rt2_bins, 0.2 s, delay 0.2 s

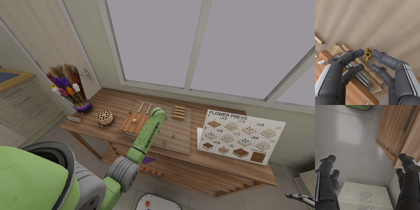R 236 -553 153, 0 0 -100, 98 22 0, 126, tips 18 -74 147, 18 74 147, -18 74 147, -18 -74 147. L 549 169 58, 26 22 -94, -73 -59 -34, 14, tips 18 15 146, 18 -15 147, -18 -15 146, -18 15 146. Base. Camera 111 19 753, 69 18 -70, 25 -97 0

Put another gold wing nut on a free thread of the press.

0 128 128 128 128 128 128 0 128 128 128 128 128 128 128 128 128 128 128 128 129 130 122 127 128 127 227 128 128 128 128 128 128 128 128 128 128 128 128 128 128 128
